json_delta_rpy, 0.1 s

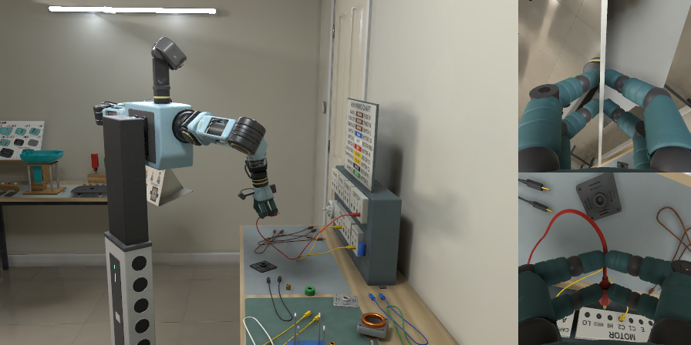R 308 -321 187, 18 -6 -98, 29 96 -1, 0, tips 19 -6 109, 19 7 109, -19 10 108, -19 -10 108. L 247 519 360, -25 0 -97, 97 0 -25, 0, tips 19 4 129, 19 -8 129, -19 -9 130, -19 3 129. Base. Camera -708 -1622 713, 59 78 -21, 80 -60 1

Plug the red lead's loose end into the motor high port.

{"right": {"index": {"index_x": 0.0, "index_y": -0.6, "index_z": -1.2}, "middle": {"middle_x": 0.0, "middle_y": -0.5, "middle_z": -1.0}}, "base": {"forward": 2.9, "left": -3.1, "turn_left": 0.0}}
